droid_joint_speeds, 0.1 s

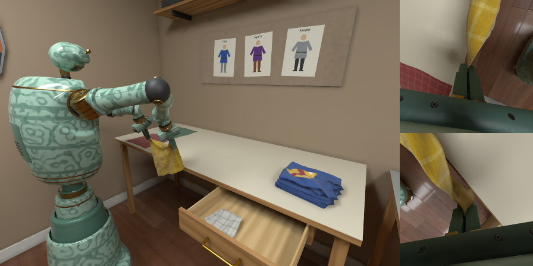R joints -50 115 35 128 79 -62 23, 439 -317 941, 37 0 -93, 84 -43 33, 2. L joints 75 2 -82 99 92 -126 45, 440 -63 942, 36 1 -93, -93 -1 -36, 2. Torso joints 331. Base. Camera -221 -1088 1320, 72 63 -29, 66 -75 -1

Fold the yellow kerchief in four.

[-0.03, 0.06, -0.55, -0.21, -0.72, 0.65, 0.35, 0.99, -0.26, -0.25, -0.14, -0.42, -0.55, 0.35, -0.26, 1.00, -0.038, 0.000, 0.000, 0.00]
